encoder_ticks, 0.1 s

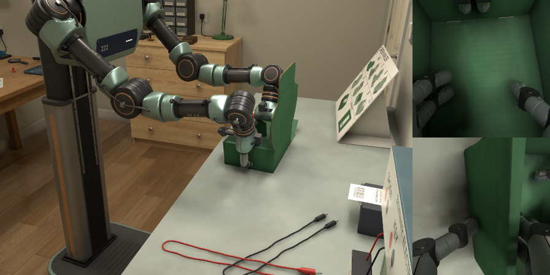R joints 44 -5 53 27 -95 -85, 627 -78 31, -1 50 -87, -1 87 50, 13, tips 0 -11 143, 12 18 147, -12 18 147. L joints 42 -8 55 24 -93 1, 623 45 23, 1 -51 -86, -99 9 -7, 70, tips 0 45 146, 12 -43 146, -12 -42 147. Torso joints 732. Base. Camera 963 -1149 601, -37 83 -41, 91 41 0
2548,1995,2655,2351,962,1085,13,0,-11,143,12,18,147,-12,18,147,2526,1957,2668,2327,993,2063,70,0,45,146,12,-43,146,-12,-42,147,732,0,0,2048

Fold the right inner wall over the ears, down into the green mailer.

2556,1998,2639,2359,965,1081,15,0,-13,143,12,21,147,-12,21,147,2529,1960,2627,2327,1022,2052,68,0,39,147,12,-43,146,-12,-51,149,731,0,0,2048
